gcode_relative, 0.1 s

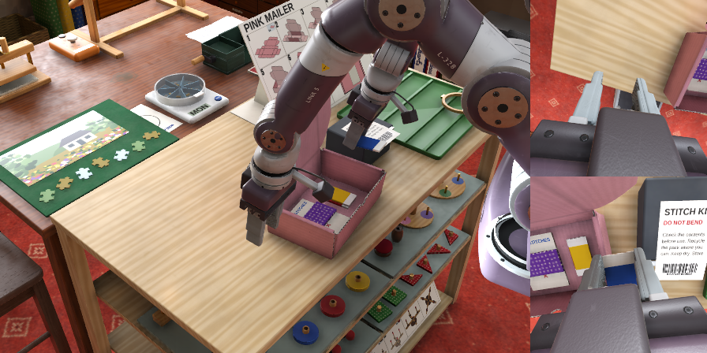R 470 -135 917, 28 -2 -96, -2 -100 1, 39. L 465 259 965, 14 0 -99, -3 -100 0, 40. Base. Camera 64 900 1689, 41 -66 -63, -85 -52 0

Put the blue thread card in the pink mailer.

T1 G91 G1 X5.7 Y18.4 Z-2.4 A0.0 B0.0 C0.0 S34.2
